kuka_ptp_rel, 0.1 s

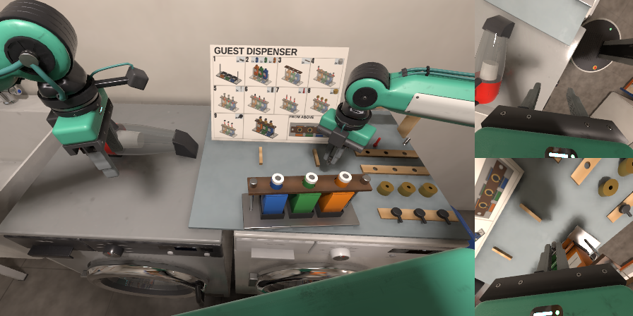R joints 98 71 -100 125 90 -86 -73, 458 -337 123, 0 0 -100, -80 -59 0, 10. L joints 103 45 -84 124 -74 97 -8, 442 158 251, 0 0 -100, -100 -3 0, 54. Torso joints 631. Base. Camera 131 -16 568, 64 -13 -76, -20 -98 0

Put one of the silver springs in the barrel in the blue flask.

R: PTP_REL {A1 1.45, A2 -0.65, A3 1.72, A4 0.25, A5 2.38, A6 -2.13, A7 1.05}
R: GRIP(0.2)
